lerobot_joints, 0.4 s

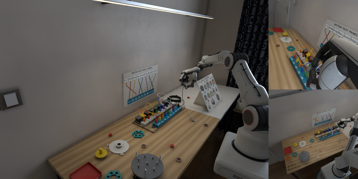R joints 55 49 56 -90 -119 131, 550 -376 275, -4 40 -91, 79 57 22, 1, tips 24 50 155, 27 81 157, 9 64 89, -15 61 79, -31 59 72. Torso joints 536. Base. Camera 127 871 717, 57 -75 -35, -79 -61 1
{"j1.pos": 54.5, "j2.pos": 49.1, "j3.pos": 56.1, "j4.pos": -90.3, "j5.pos": -119.4, "j6.pos": 130.7, "grip.pos": 1, "thumb_x.pos": 24.2, "thumb_y.pos": 49.9, "thumb_z.pos": 154.9, "index_x.pos": 26.6, "index_y.pos": 80.6, "index_z.pos": 157.5, "middle_x.pos": 9.2, "middle_y.pos": 64.2, "middle_z.pos": 89.2, "ring_x.pos": -14.8, "ring_y.pos": 61.3, "ring_z.pos": 79.0, "little_x.pos": -31.4, "little_y.pos": 59.3, "little_z.pos": 71.7, "t1.pos": 535.7, "forward.pos": 0.0, "left.pos": 0.0, "turn_left.pos": 0.0}

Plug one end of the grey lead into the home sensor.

{"j1.pos": 56.1, "j2.pos": 40.8, "j3.pos": 74.3, "j4.pos": -94.0, "j5.pos": -91.9, "j6.pos": 98.6, "grip.pos": 0, "thumb_x.pos": 26.3, "thumb_y.pos": 63.9, "thumb_z.pos": 148.0, "index_x.pos": 28.7, "index_y.pos": 66.9, "index_z.pos": 149.5, "middle_x.pos": 9.2, "middle_y.pos": 64.2, "middle_z.pos": 89.3, "ring_x.pos": -15.1, "ring_y.pos": 61.7, "ring_z.pos": 78.7, "little_x.pos": -30.6, "little_y.pos": 59.1, "little_z.pos": 71.6, "t1.pos": 535.7, "forward.pos": 0.0, "left.pos": 0.0, "turn_left.pos": 0.0}
